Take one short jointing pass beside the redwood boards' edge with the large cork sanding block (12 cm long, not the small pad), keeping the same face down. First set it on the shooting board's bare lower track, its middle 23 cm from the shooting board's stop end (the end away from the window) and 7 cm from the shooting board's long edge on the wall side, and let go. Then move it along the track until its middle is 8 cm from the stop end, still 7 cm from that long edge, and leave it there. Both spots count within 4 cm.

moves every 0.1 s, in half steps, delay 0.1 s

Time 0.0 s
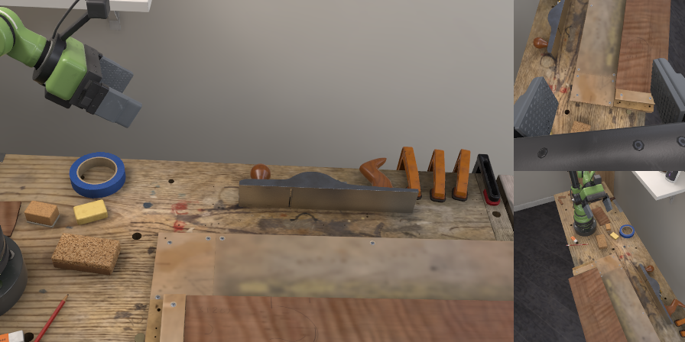C544 R461643431580559509526479406094

hold
R499506502487492499500
R495516507468480499500
R491532511439462500500
R486546518413444500500
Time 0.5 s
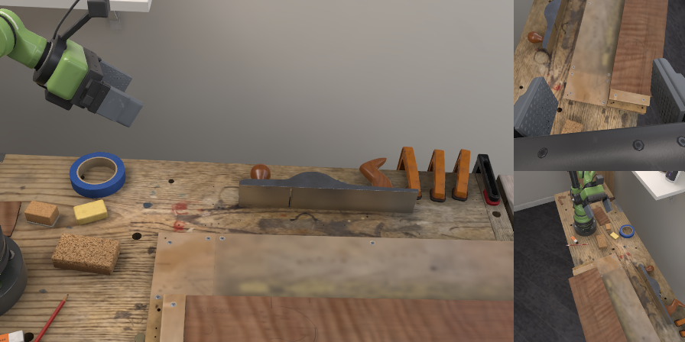C544 R461644431580559508530472409094

R485554520395430501500
R483558519388422502500
R483560519386420503500
R484562517385418505500
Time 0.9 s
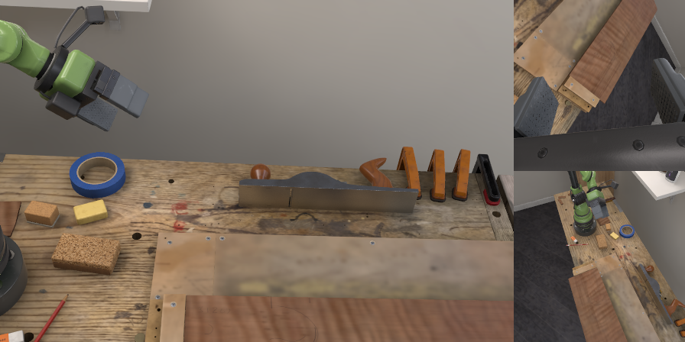C544 R458654434578563503559429461094

R486562518387416506500
R487564516388416509500
R487566516387416511500
R487568514388416513500
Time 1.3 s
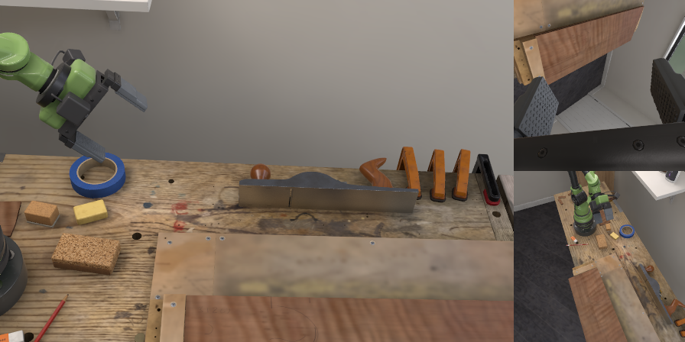C544 R455665437576565497560432542094

R489568515388416513500
R491570516389416516500
R492572518389416516500
R494574519390416518500
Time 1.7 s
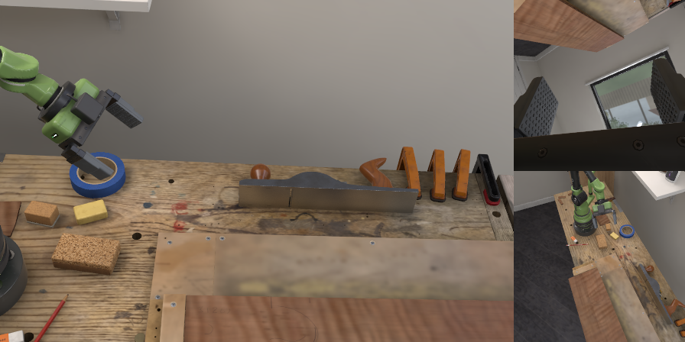C544 R454676440574567489528484595094

R494576519391416521500
R495578517390416523500
R493582517390416525500
R493584517389416527500
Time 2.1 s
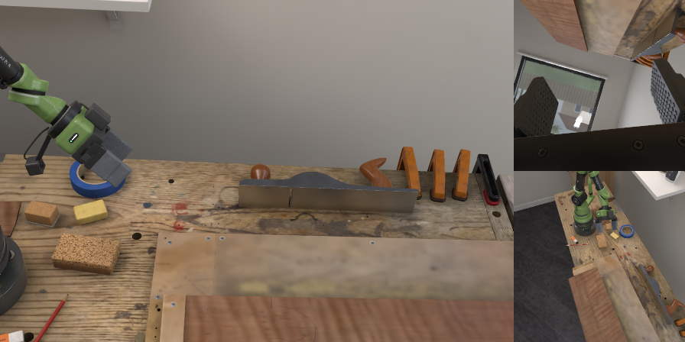C544 R453690443573566482478547585094

R489586515390418529500
R485586511390418529500
R480586507391418532500
R476584501390418534500
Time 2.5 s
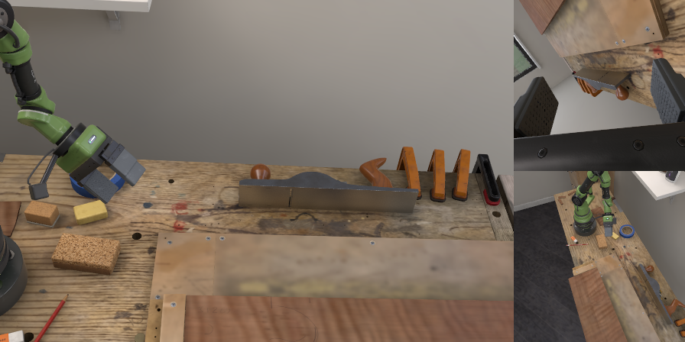C544 R451704445573564475440577521094

R473584497390418534500
R468582493392418534500
R464582487394418535500
R462578482396420536500
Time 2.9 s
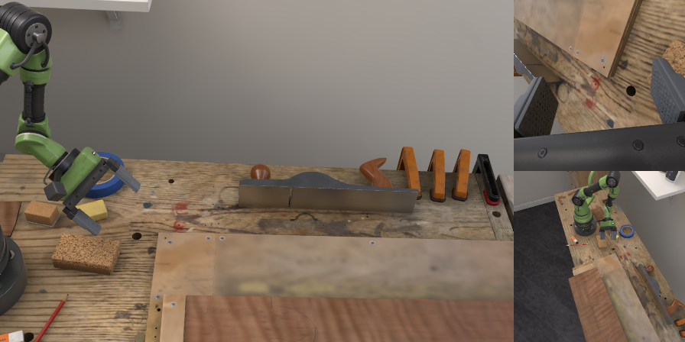C544 R447717445574560471434558453094

R465568481410430533500
R470554483430446527500
R481534490456466516500
R489518495477482508500
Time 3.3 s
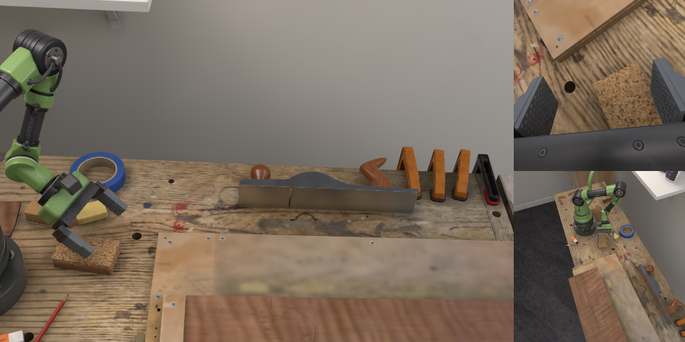C544 R440729441576558470460504408094

R496506498
hold
hold
R498500499
R492510494
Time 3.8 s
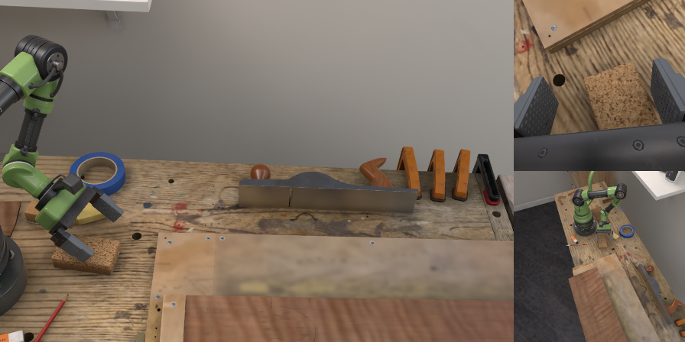C544 R439731441576557470465498406094

R484520491
R475532487502498501500
R470538489504496502500
R472534490504496502500
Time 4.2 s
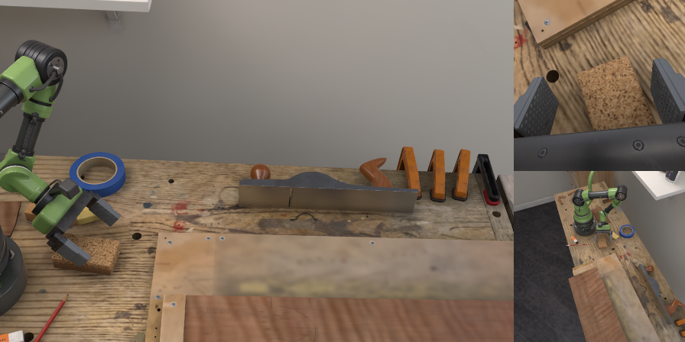C544 R437734440576557471465498406094

R476526494504496502500
R486514496
hold
R498502499
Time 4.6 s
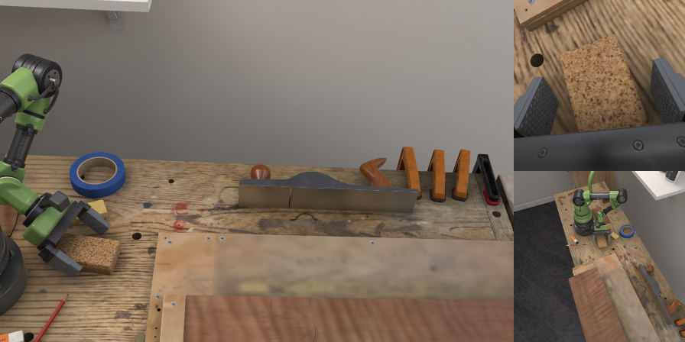C544 R433738439577559474468500405094

R500500500500500500460
R500500500500500500460
R500500500500500500460
R500500500500500500490
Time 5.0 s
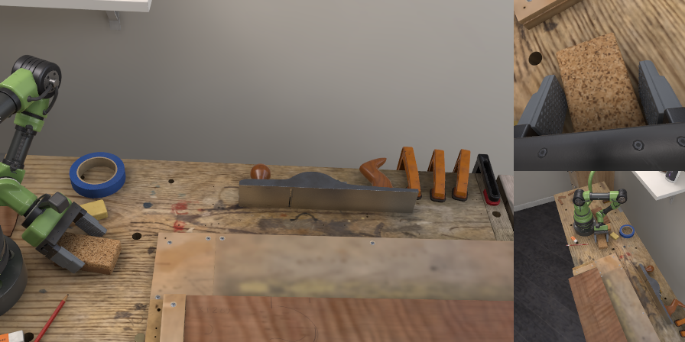C544 R433739438577559474468500405061

R500500500500500500490
R500500500500500500490
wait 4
R516488504500502500500
R536474507500506500500
R568460509500510500500
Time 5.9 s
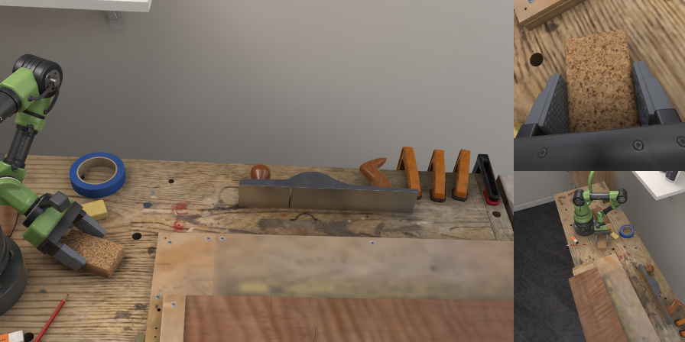C544 R434738439576559473467500406061

R594452509500510500500
R615456510499510497500
R628464506499508497500
R633476504499506497500
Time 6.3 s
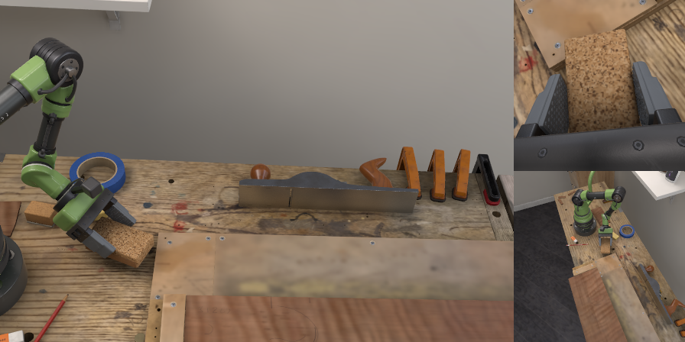C544 R450731441574559469461500408061

R634484501
R635490499500502500500
R636494497
R637496495
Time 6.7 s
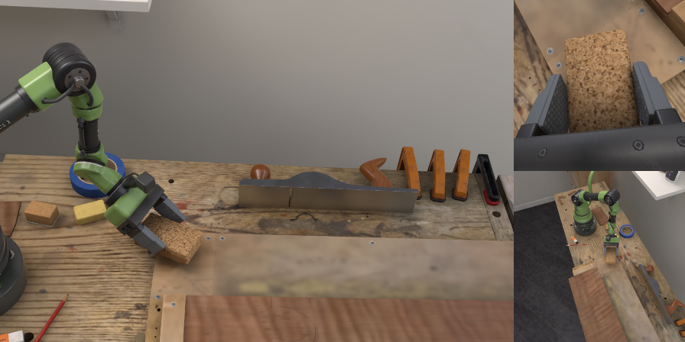C544 R472728441573559466459499409061

R636496493
R635498490
R633502489500496500500
R632508487500492500500
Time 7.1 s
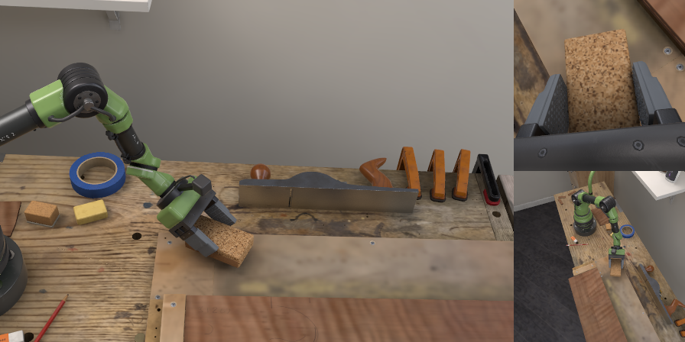C544 R495728439573559466459499409061

R628514485501490498500
R610522486501490498500
R585530488501490498500
R558530492501490498500
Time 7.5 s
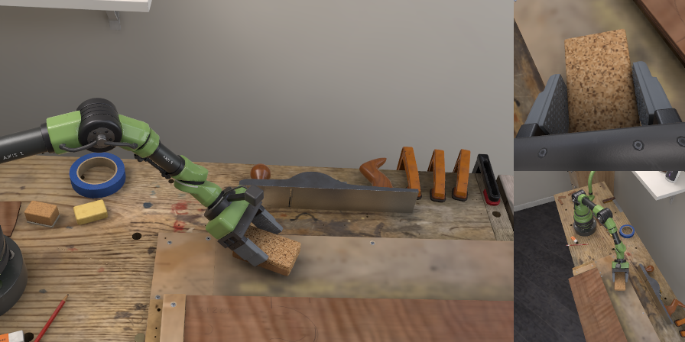C544 R516730436575559470463499407061

R537526494
R520516500
R508510501
hold
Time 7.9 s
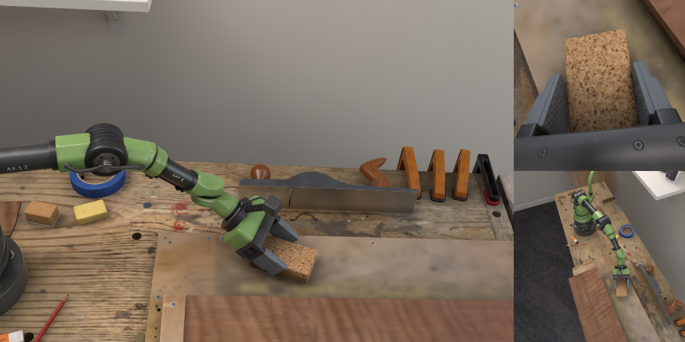C544 R522734435576558473466500406061

hold
hold
R500500500500500500533
hold
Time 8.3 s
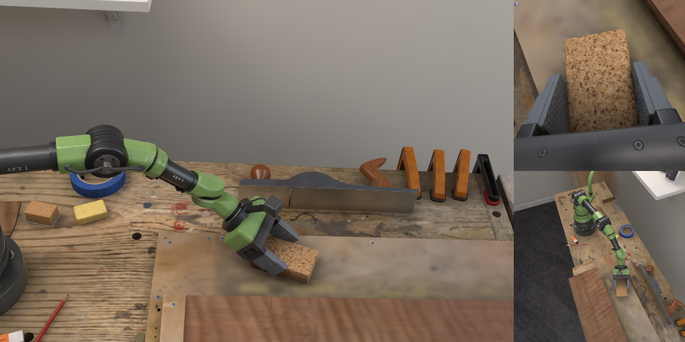C544 R522734436576558473466500406063

R500500500
hold
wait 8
R500500500500500500460
R500500500500500500460
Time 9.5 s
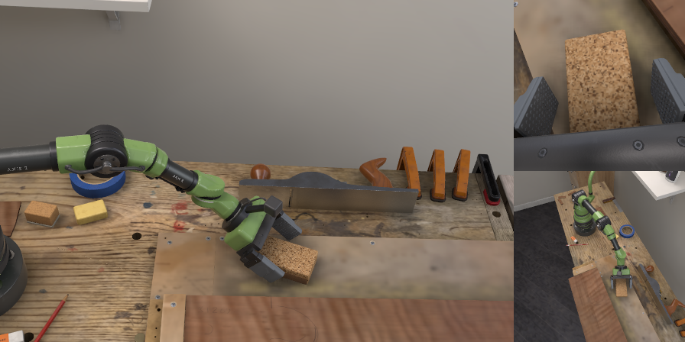C544 R522734436576558473466500406094

R500500500500500500460
R500500500500500500460
R500500500500500500490
R500500500500500500490
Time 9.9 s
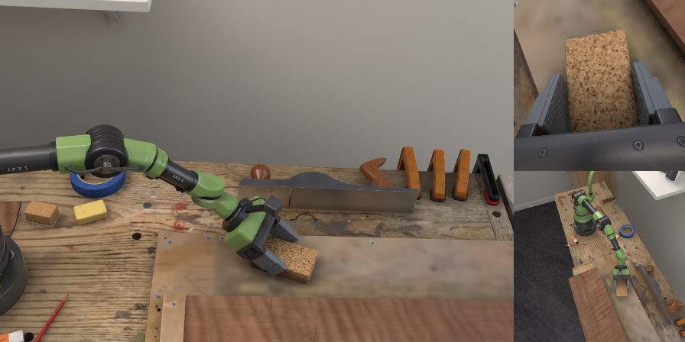C544 R522734436576558473466500406061

R494500499500500500490
R480502500
R461502501
R439502500
R422502499
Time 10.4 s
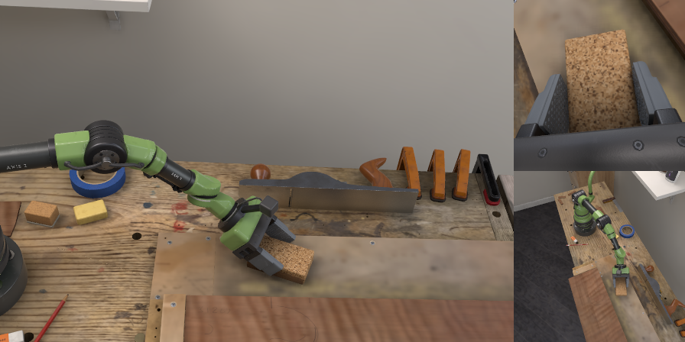C544 R521734436576558473466500406061

R413502500
R409502500
R407502499
R407502499
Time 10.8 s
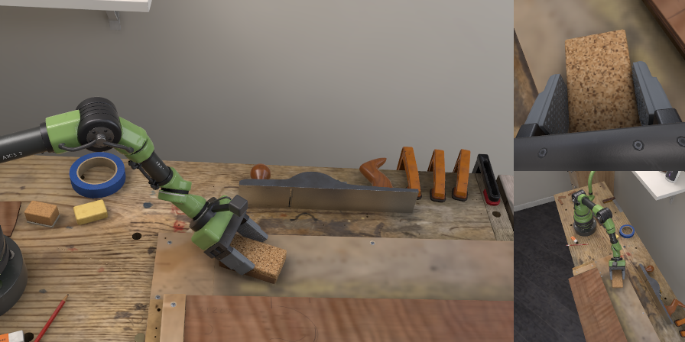C544 R506734435576558473466500406061

R409502500
R420502499
R435504500
R455504498
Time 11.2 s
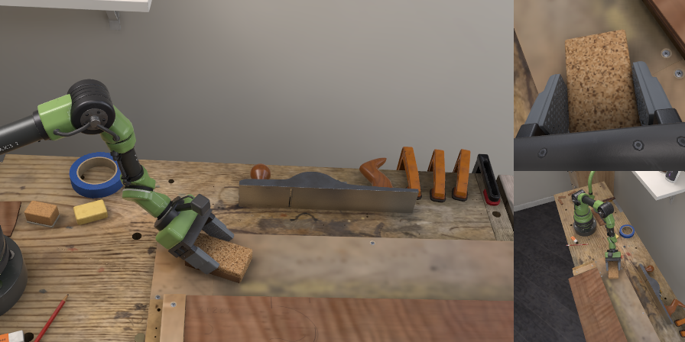C544 R491734435577558473467500406061

hold
hold
hold
R498502499
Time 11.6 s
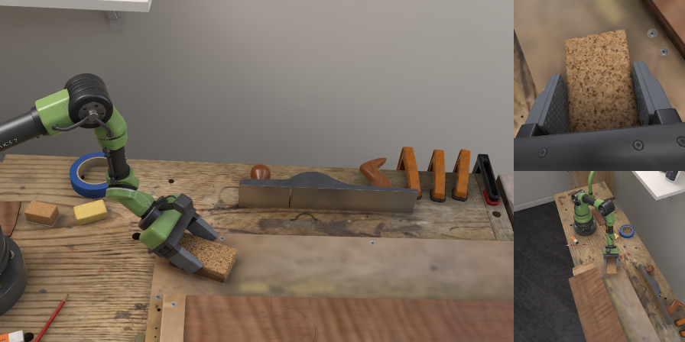C544 R485734435576558473466500406061

hold
hold
R500502500502500501533
hold
hold
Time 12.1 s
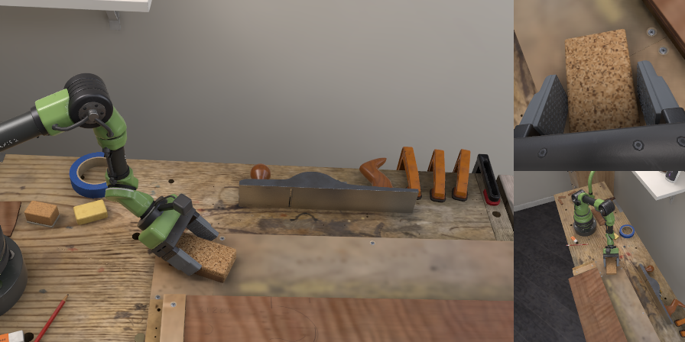C544 R485734435576559473466500406080

hold
R500498500
R495484502
R488464503
R480434507
